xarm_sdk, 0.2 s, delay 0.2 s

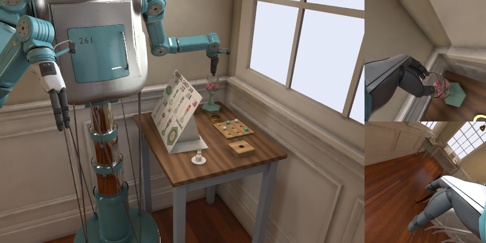R 433 -188 1212, 0 0 -100, 100 0 0, 96, tips 15 -12 123, 21 106 124, 4 106 125. L -181 689 1023, 0 0 -100, 84 -54 0, 32, tips 15 -24 124, 21 -70 125, 4 -70 125. Base. Camera 1203 -237 1559, -79 41 -46, 46 89 1
right.set_servo_cartesian([432.7, -188.5, 1212.3, -180.0, 0.0, 90.0])
right.set_gripper_position(850)
right.move_thumb(15.0, -12.0, 123.1)
right.move_index(21.2, 105.6, 124.3)
right.move_middle(4.0, 106.3, 125.3)
left.set_servo_cartesian([-181.1, 688.7, 1023.2, 179.9, -0.2, 57.2])
left.set_gripper_position(281)
left.move_thumb(15.3, -23.6, 124.4)
left.move_index(21.3, -70.1, 125.3)
left.move_middle(4.2, -70.4, 125.3)
base.move(0.0, 0.0, 0.0)

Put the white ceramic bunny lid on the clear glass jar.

right.set_servo_cartesian([432.8, -188.6, 1212.3, -180.0, 0.0, 90.0])
left.set_servo_cartesian([-119.9, 692.5, 1049.4, 180.0, -0.3, 50.9])
left.set_gripper_position(404)
left.move_thumb(15.1, -16.6, 124.3)
left.move_index(21.3, -77.2, 125.3)
left.move_middle(3.7, -77.5, 125.2)
